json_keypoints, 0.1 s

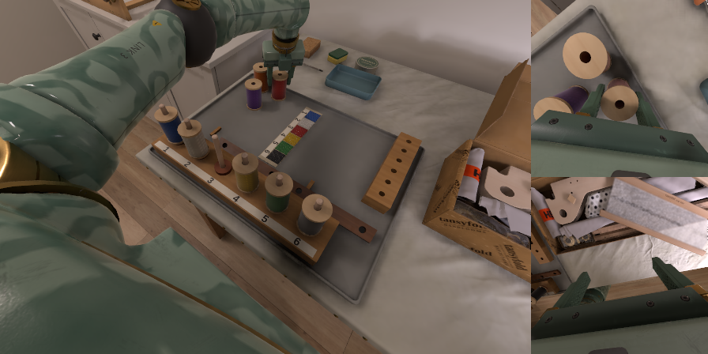R 537 -430 323, 0 0 -100, 0 -100 0, 110. L 725 378 63, 13 16 -98, 69 -72 -2, 51. Base. Head 36 57. Camera 194 41 464, 44 32 -84, 59 -80 0
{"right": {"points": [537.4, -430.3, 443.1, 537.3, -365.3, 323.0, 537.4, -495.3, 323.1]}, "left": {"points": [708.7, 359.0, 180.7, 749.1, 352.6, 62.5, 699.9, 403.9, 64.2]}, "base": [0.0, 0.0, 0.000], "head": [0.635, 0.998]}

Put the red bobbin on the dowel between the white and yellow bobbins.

{"left": {"points": [708.9, 359.0, 181.4, 746.0, 356.1, 63.3, 703.8, 400.0, 64.7]}}
